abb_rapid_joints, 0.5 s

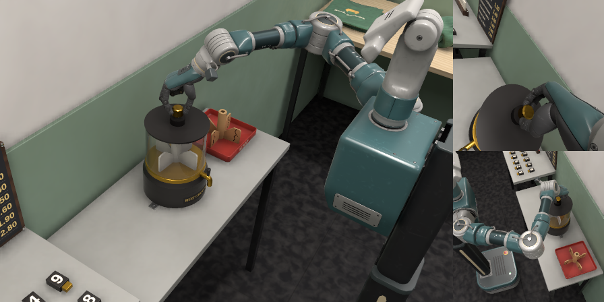R joints 99 36 -94 99 -104 59 -142, 590 -9 300, -1 0 -100, 86 52 -1, 23, tips 15 26 124, 23 64 125, 5 65 125, -10 43 56, -22 42 50. Torso joints 713. Base. Camera -39 868 1054, 36 -68 -64, -84 -53 10
MoveAbsJ [98.5,36.1,-93.9,99.2,-104.2,59.3,-142.2], vmax, fine, tool0;
g_MoveTo 23.4;
Set_thumb [15.4,26.3,124.3];
Set_index [23.4,64.3,125.2];
Set_middle [5.4,65.1,125.2];
Set_ring [-10.0,43.2,55.7];
Set_little [-21.8,41.8,50.5];
Set_torso [713.2];
Set_base [0.0,0.0,0.0];

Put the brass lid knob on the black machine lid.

MoveAbsJ [97.6,36.1,-94.4,99.2,-105.4,58.5,-141.9], vmax, fine, tool0;
g_MoveTo 8.5;
Set_thumb [16.3,46.3,118.2];
Set_index [21.9,54.3,122.3];
Set_middle [5.3,55.3,121.3];
Set_ring [-10.1,43.5,55.6];
Set_little [-21.4,41.8,50.4];
Set_base [0.0,-0.1,0.0];
